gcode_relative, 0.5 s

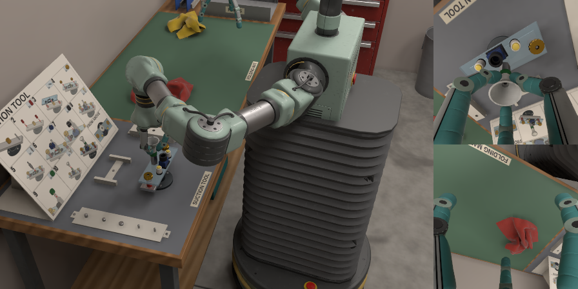R 409 -192 1058, 0 0 -100, 0 100 0, 142, tips 0 -82 147, 71 41 147, -71 41 147. L 399 401 923, 0 1 -100, -10 100 1, 12, tips 0 14 145, 14 -7 146, -10 -5 145. Base. Camera -156 1327 1784, 28 -73 -63, -93 -36 0

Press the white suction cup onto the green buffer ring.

T1 G91 G1 X0.1 Y0.5 Z0.0
T2 G91 G1 X0.1 Y0.5 Z4.4 A0.0 B0.0 C0.0 S10.6
T2 M100 (thumb) 0.0 12.1 4.6
T2 M100 (index) 17.7 -9.0 9.0
T2 M100 (middle) -14.2 -7.9 8.3
